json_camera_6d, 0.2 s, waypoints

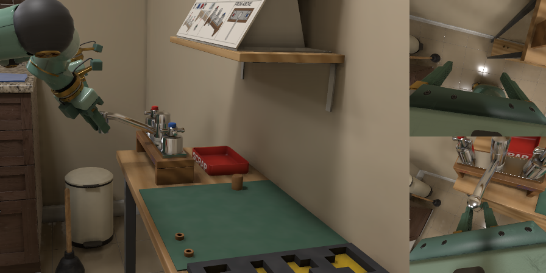R -258 -26 1136, 38 63 67, 76 20 -62, 24. L -366 -124 1454, 29 90 34, 29 25 -92, 110. Base. Camera 385, 4 -97 -25
{"right": {"position": [-0.258, -0.026, 1.136], "rotation": [0.527, -0.747, 0.406, 0.759, 0.198, -0.620], "gripper": 0.024}, "left": {"position": [-0.366, -0.124, 1.454], "rotation": [0.913, -0.362, 0.188, 0.290, 0.252, -0.923], "gripper": 0.110}, "base": [0.000, 0.000, 0.000]}

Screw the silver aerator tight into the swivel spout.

{"right": {"position": [-0.257, -0.026, 1.135], "rotation": [0.426, -0.770, 0.475, 0.854, 0.169, -0.493], "gripper": 0.000}, "left": {"position": [-0.366, -0.125, 1.453], "rotation": [0.913, -0.362, 0.188, 0.290, 0.254, -0.923], "gripper": 0.110}, "base": [0.000, 0.000, 0.000]}
